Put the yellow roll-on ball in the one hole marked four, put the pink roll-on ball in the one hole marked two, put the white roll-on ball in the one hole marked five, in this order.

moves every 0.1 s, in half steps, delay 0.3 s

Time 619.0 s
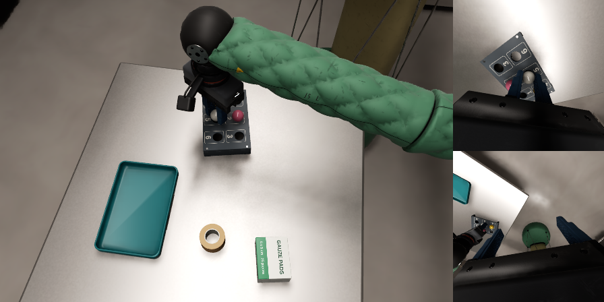C561 R437593409500600500444500583110e427584526 L490658360500600500427500568024e610618323

hold
hold
L501498502500500500517
hold
hold
hold
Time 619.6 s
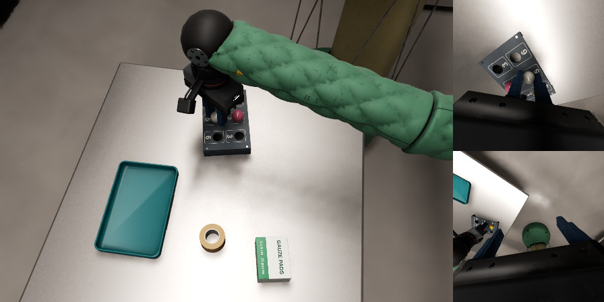C561 R437593409500600500444500583110e427584526 L490659360500600500427500568024e609619323

L500492502
L500472502
L501448504e486480499
L501422504e482468498
L501404502e482466498
L501408502e480470499
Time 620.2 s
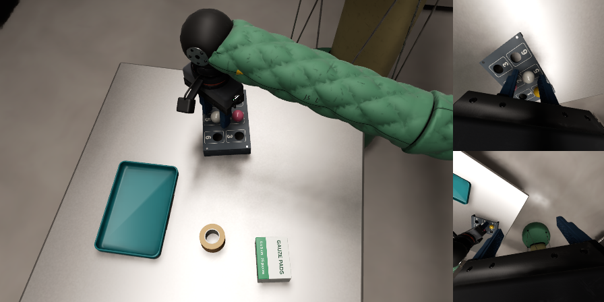C561 R437593409500600500444500583110e427584526 L490656360500600500427500568041e609616322

L500420502
L499440504
L501460502e485476501
L501478502e492482500
Le494496501
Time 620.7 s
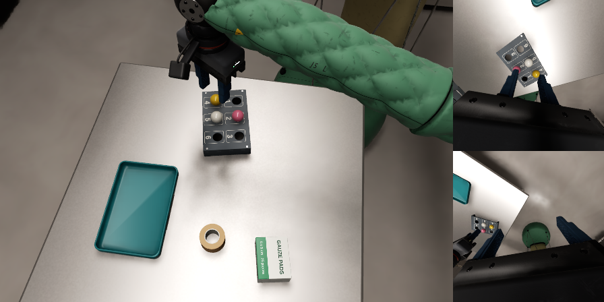C561 R437593409500600500444500583110e427584526 L490634360500600500427500568041e606607322

hold
hold
hold
hold
hold
